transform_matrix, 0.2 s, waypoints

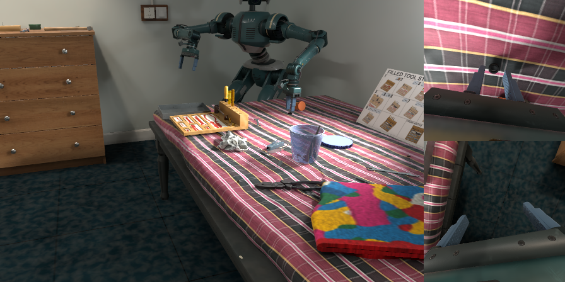R 444 -195 178, 34 0 -94, 0 -100 0, 110. L 390 529 34, 1 -1 -100, -49 -87 0, 37. Base. Camera 2179 1524 575, -71 -62 -34, -66 75 0
right matrix: 0.942 -0.002 0.335 0.444 -0.001 -1.000 -0.004 -0.195 0.335 0.004 -0.942 0.178; gripper: 0.110
left matrix: 0.871 -0.492 0.009 0.390 -0.492 -0.871 -0.007 0.529 0.011 0.002 -1.000 0.034; gripper: 0.037
base: 0.000 0.000 0.000

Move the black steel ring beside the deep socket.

right matrix: 0.942 -0.002 0.335 0.443 -0.001 -1.000 -0.004 -0.195 0.335 0.004 -0.942 0.179
left matrix: 0.871 -0.491 0.009 0.390 -0.491 -0.871 -0.006 0.530 0.011 0.000 -1.000 0.021
